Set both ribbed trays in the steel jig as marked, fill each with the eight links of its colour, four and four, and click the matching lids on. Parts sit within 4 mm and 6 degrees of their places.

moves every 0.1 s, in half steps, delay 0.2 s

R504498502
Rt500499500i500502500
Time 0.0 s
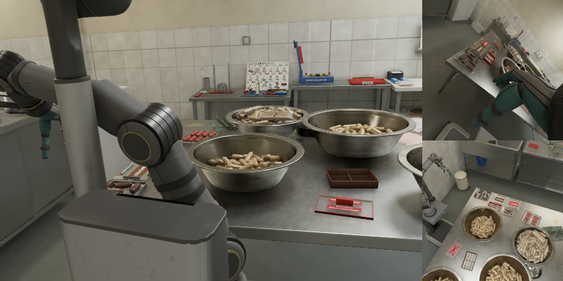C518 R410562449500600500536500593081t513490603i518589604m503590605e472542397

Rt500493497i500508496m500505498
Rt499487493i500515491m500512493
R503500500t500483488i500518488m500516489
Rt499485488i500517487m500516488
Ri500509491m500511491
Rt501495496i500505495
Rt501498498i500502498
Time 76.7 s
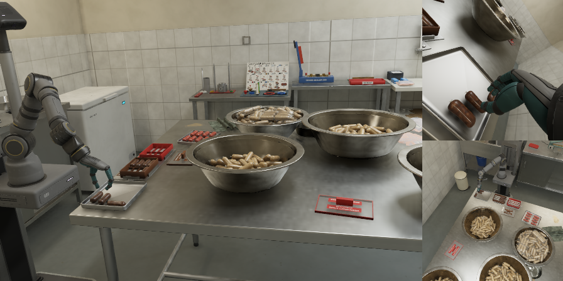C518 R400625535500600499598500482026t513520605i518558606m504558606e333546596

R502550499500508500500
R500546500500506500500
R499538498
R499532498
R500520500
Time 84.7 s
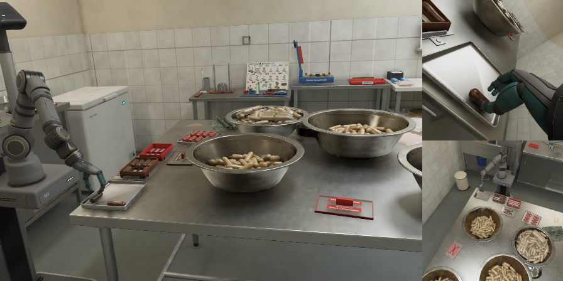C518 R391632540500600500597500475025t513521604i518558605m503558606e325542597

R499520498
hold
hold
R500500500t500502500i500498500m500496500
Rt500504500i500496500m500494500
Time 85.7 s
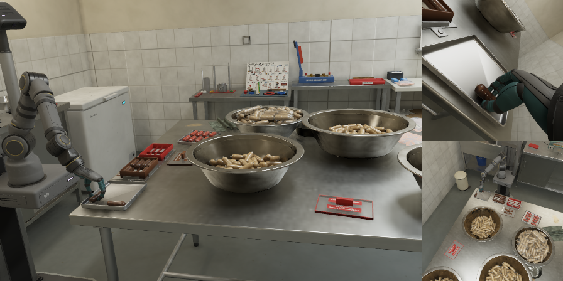C518 R391637540500600500597500474020t513522605i518555605m503555606e329544596

Rt501508498i500497499m500497499
hold
hold
R502476499e491496509
R505450504
R517432532500498500500
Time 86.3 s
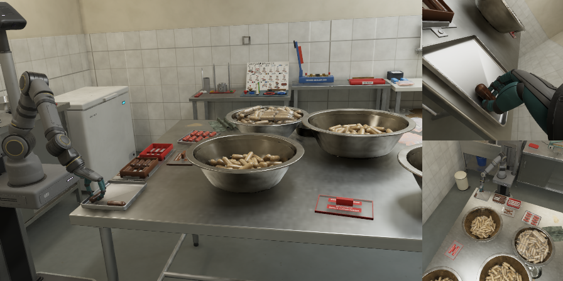C518 R391637540500600500597500474018t513524604i518555605m503554605e329544596

R532430563
R550448597502496499500
R562468617502496499500e472492534
R569484630502494499500e494500543
R569488634500494500500
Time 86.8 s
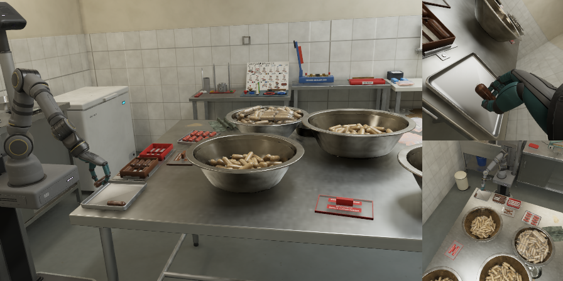C518 R396625549500600500597500475018t513524604i518555605m503554605e320540600

R567488634500494500500
R566490632
R561496619502496499500
R551506601502496499500
R534520566e522522538
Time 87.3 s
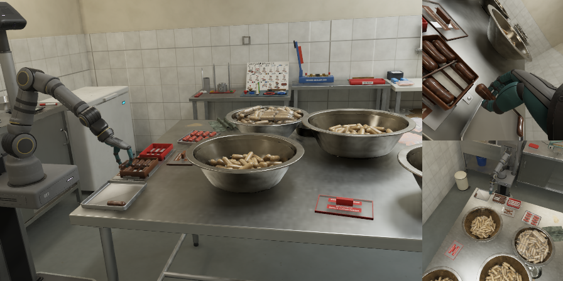C518 R411622579500600500598500479018t513524604i518555605m503554605e321542612

R518528536e518516522
R508524511e513508508
Re506502501
hold
Rt499506499i499496499
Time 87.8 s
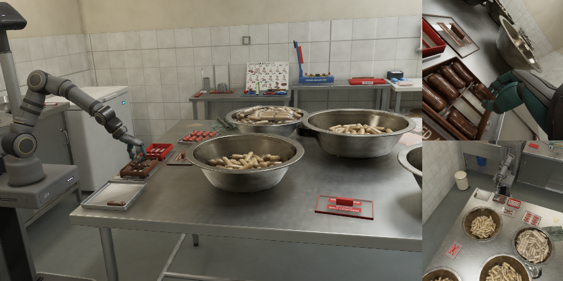C518 R418625593500600500598500481018t513524604i518555605m503554605e325546620

hold
R499500498
R499512498500498500500
R498526497
R498530497
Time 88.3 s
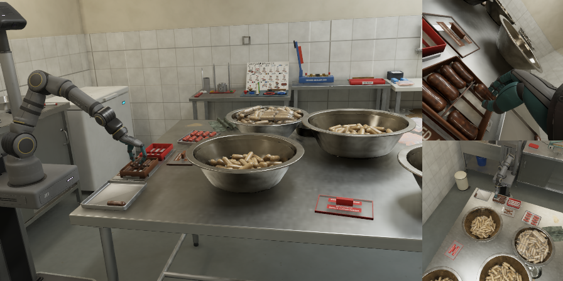C518 R418626593500600500598500481018t512524604i517554605m503554605e325546620

R499526498t500505499i500498500m500498500
R499516498t500502500i500499500m500499500
Rt500499500i500501500m500501500
Rt500498500i500501500
Rt500498500i500502500m500502500
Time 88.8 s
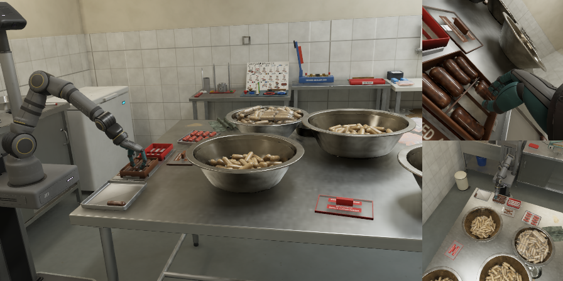C518 R418631593500600500598500482018t512524605i517555605m503554606e327547619

Rt500498500i500502500m500502500
Rm500503500
hold
hold
hold
